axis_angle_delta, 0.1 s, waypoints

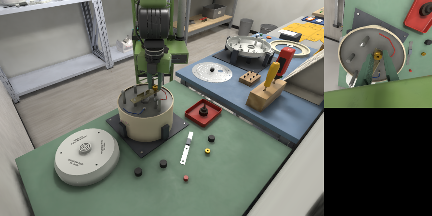R 734 -7 152, 0 0 -100, 25 97 0, 26. Base. Camera 1347 -14 585, -75 4 -66, 5 100 0

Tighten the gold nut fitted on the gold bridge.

position: -0.1 0.0 0.0; gripper: 1.0
base: 0.0 0.0 -0.1
